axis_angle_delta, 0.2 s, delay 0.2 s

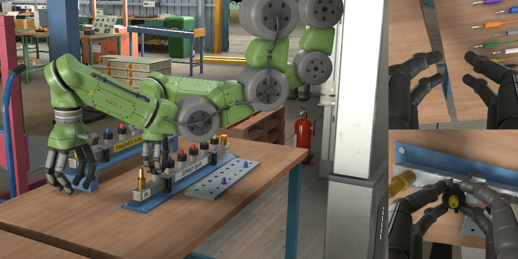R 498 49 102, 0 0 -100, 25 -97 0, 16, tips 18 -16 147, 18 16 147, -18 16 147, -18 -16 147. L 426 495 204, 0 0 -100, 17 99 0, 28, tips 18 22 147, 18 -22 146, -18 -22 147, -18 22 147. Base. Camera -380 1342 633, 48 -84 -26, -87 -50 0

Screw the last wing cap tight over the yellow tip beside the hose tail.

right position: 0.0 0.0 -0.3; rotation: 0.00 0.00 -1.00 37.5; gripper: 0.8; thumb: 0.0 0.6 -0.2; index: 0.0 -0.4 -0.1; middle: 0.0 -0.6 -0.1; ring: 0.0 0.6 -0.2
left position: 0.0 0.0 0.0; gripper: 2.8; thumb: 0.0 0.1 0.0; index: 0.0 0.1 0.0; middle: 0.0 0.0 -0.1; ring: 0.0 0.0 -0.1
base: 0.0 0.0 0.0
